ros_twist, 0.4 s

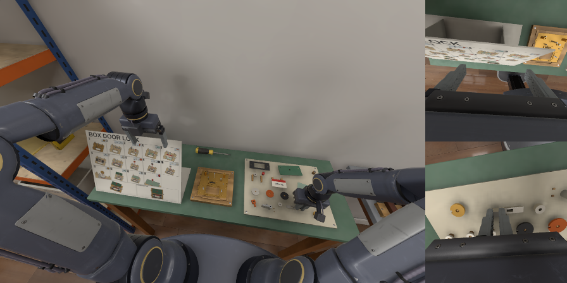R 349 -327 890, 0 0 -100, 7 100 0, 10. L 404 298 1152, 0 0 -100, 0 -100 0, 110. Base. Camera 50 11 1589, 66 10 -74, 14 -99 0

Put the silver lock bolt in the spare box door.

right_twist: {linear: {x: 0.003, y: 0.012, z: 0.109}, angular: {x: -0.01, y: 0.00, z: -0.12}}
right_gripper: {position: 0.000}
left_twist: {linear: {x: 0.000, y: 0.000, z: 0.000}, angular: {x: 0.00, y: 0.00, z: 0.00}}
left_gripper: {position: 0.110}
cmd_vel: {linear: {x: 0.000, y: 0.000}, angular: {z: 0.000}}
